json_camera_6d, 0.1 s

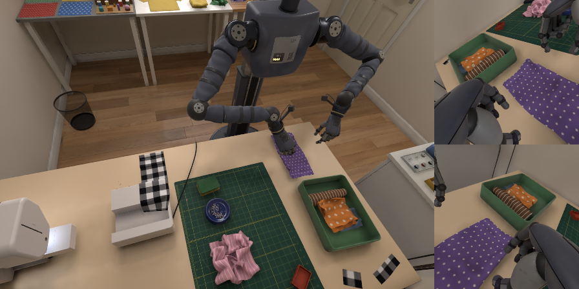R 334 23 1041, 17 44 88, 56 70 -45, 25, tips 15 19 124, 15 74 125, 6 43 74, -10 40 66, -21 40 60. L 514 -35 1098, -34 53 78, 11 -80 59, 24, tips 15 -20 124, 15 -74 125, 6 -43 74, -10 -40 66, -22 -39 59. Base. Camera 1677, 8 -58 -81
{"right": {"position": [0.334, 0.023, 1.041], "rotation": [0.811, -0.570, 0.129, 0.561, 0.696, -0.449], "gripper": 0.025, "thumb": [0.015, 0.019, 0.124], "index": [0.015, 0.074, 0.125], "middle": [0.006, 0.043, 0.074], "ring": [-0.010, 0.040, 0.066], "little": [-0.021, 0.040, 0.060]}, "left": {"position": [0.514, -0.035, 1.098], "rotation": [-0.933, -0.290, -0.213, 0.113, -0.798, 0.592], "gripper": 0.024, "thumb": [0.015, -0.020, 0.124], "index": [0.015, -0.074, 0.125], "middle": [0.006, -0.043, 0.074], "ring": [-0.010, -0.040, 0.066], "little": [-0.022, -0.039, 0.059]}, "base": [0.000, 0.000, 0.000]}

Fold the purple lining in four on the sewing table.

{"right": {"position": [0.334, 0.021, 1.043], "rotation": [0.826, -0.553, 0.109, 0.536, 0.711, -0.456], "gripper": 0.025, "thumb": [0.015, 0.018, 0.124], "index": [0.015, 0.074, 0.125], "middle": [0.006, 0.043, 0.074], "ring": [-0.010, 0.040, 0.066], "little": [-0.021, 0.039, 0.060]}, "left": {"position": [0.512, -0.033, 1.097], "rotation": [-0.932, -0.274, -0.237, 0.083, -0.799, 0.596], "gripper": 0.022, "thumb": [0.015, -0.020, 0.124], "index": [0.015, -0.073, 0.125], "middle": [0.006, -0.043, 0.074], "ring": [-0.010, -0.041, 0.066], "little": [-0.021, -0.039, 0.059]}, "base": [0.000, 0.000, 0.000]}
